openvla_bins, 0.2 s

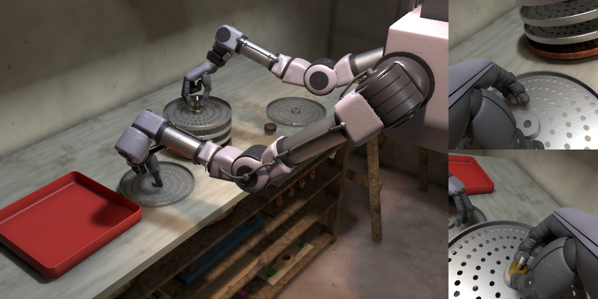R -85 -145 1602, 0 97 22, -100 1 -2, 13, tips 14 33 123, 22 61 125, 5 59 123, -12 41 59, -27 38 54. L -195 76 1474, 28 75 60, 32 52 -79, 57, tips 15 -11 124, 23 -78 126, 5 -88 125, -11 -40 66, -27 -38 59. Base. Camera 866, -1 -85 -52

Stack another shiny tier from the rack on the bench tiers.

128 113 119 128 128 128 1 128 128 128 128 128 128 128 128 128 128 129 127 128 128 127 130 108 126 128 128 128 136 128 128 128 128 128 128 128 129 128 128 128 128 128 128 128 128 128 128
